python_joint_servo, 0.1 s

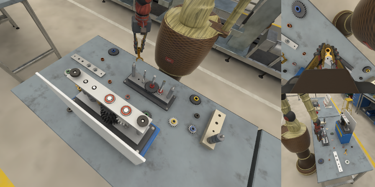R joints 29 -4 46 120 -2 18 110, 328 -164 175, 0 -1 -100, -69 73 -1, 20. Torso joints 416. Base. Camera 839 164 675, -46 -24 -86, -58 81 8
arm.servo_j([0.498, -0.075, 0.800, 2.087, -0.029, 0.321, 1.911])
arm.gripper.move(0.020)
torso.move(0.416)
base.move(0.000, 0.000, 0.000)

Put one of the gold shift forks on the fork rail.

arm.servo_j([0.364, -0.083, 0.764, 2.080, -0.006, 0.381, 1.648])
arm.gripper.move(0.000)
